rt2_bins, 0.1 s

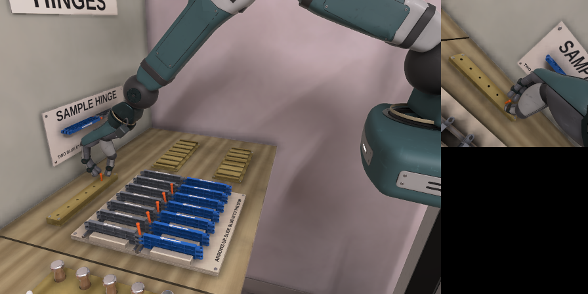R 727 162 45, 0 0 -100, 98 22 0, 15, tips 15 32 124, 23 62 125, 6 62 125. Base. Camera 215 647 414, 34 -85 -41, -92 -39 4

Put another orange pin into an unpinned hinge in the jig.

0 128 128 127 128 128 128 213 128 128 128 128 128 128 128 128 128 128 128 128
